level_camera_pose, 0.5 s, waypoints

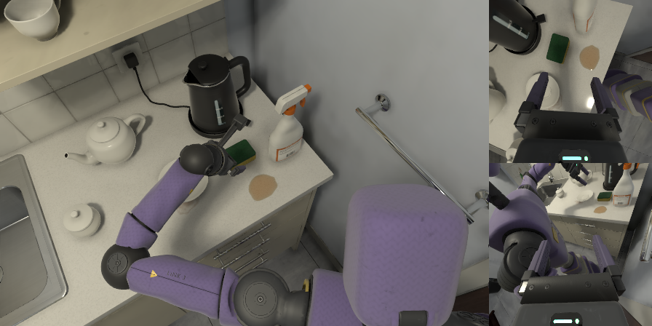R 377 566 134, -88 29 36, 44 24 87, 68. L -61 713 426, 29 81 51, 68 21 -71, 68. Camera 925, -3 87 50, 100 4 0
R594642284412529536544524587068 L485678356529581551568521429068

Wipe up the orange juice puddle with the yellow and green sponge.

R594642283412529536544524587068 L490701374520592534551519416068
